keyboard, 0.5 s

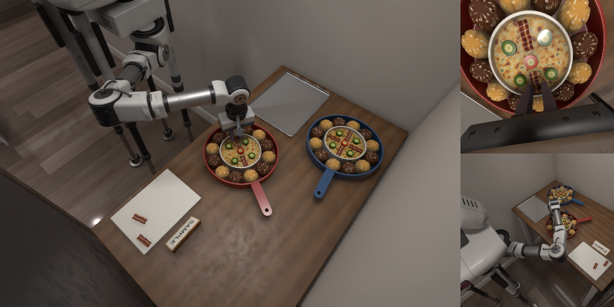R 17 772 566, 0 100 -1, -95 0 -32, 18. Camera 830, 0 84 54, 100 0 0

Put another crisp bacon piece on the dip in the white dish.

> f9 z6
